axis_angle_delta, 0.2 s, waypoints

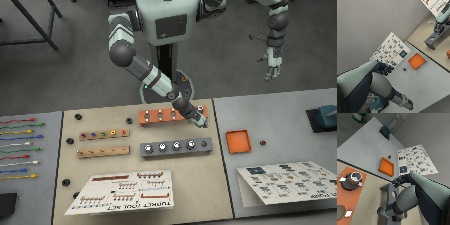R 545 36 173, -1 0 -100, 62 78 0, 66, tips 13 0 104, 20 79 106, 6 78 106, -8 34 55. L 430 346 354, 0 0 -100, -100 0 0, 81, tips 13 10 103, 18 -89 104, 3 -89 105, -11 -90 102. Base. Camera 785 -162 1087, -33 7 -94, 23 97 0

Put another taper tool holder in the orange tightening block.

right position: 5.3 -3.1 0.0; rotation: 0.00 0.01 1.00 9.0; gripper: 6.6; index: 0.0 0.1 0.0; middle: 0.0 0.0 0.0; ring: 0.0 0.0 0.0
left position: 0.0 0.0 0.0
base: 0.0 0.0 0.0
